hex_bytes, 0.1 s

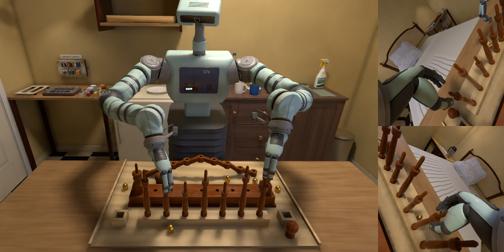R -67 448 544, 0 100 0, 35 0 -94, 28, tips 13 19 105, 20 60 105, 6 60 105. L 234 397 547, 0 100 0, 33 0 94, 35, tips 13 -15 104, 20 -63 105, 6 -63 105. Base. Camera 611, 0 42 91, 100 -1 0

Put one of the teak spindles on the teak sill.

801803805800800800C018018128008007E98008007E98008008008008008008008F5800800800800800800800800800800800800
